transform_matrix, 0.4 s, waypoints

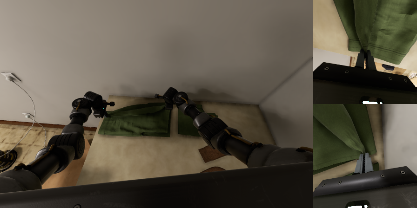R 640 -141 859, 32 -5 -94, 93 -16 33, 3. L 603 306 846, 7 -1 -100, -98 17 -7, 6. Base. Head -5 55. Camera 121 -6 1629, 57 -5 -82, -9 -100 0
right matrix: 0.165 0.931 0.325 0.640 0.986 -0.156 -0.054 -0.141 0.000 0.329 -0.944 0.859; gripper: 0.003
left matrix: -0.166 -0.984 0.071 0.603 -0.986 0.165 -0.010 0.306 -0.002 -0.071 -0.997 0.846; gripper: 0.006
base: 0.000 0.000 0.000
head: -0.089 0.961

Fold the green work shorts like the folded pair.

right matrix: 0.168 0.953 0.253 0.642 0.986 -0.163 -0.042 -0.154 0.001 0.256 -0.967 0.837; gripper: 0.000
left matrix: -0.166 -0.985 -0.036 0.609 -0.986 0.166 0.005 0.310 0.001 0.036 -0.999 0.836; gripper: 0.008
head: -0.100 0.958
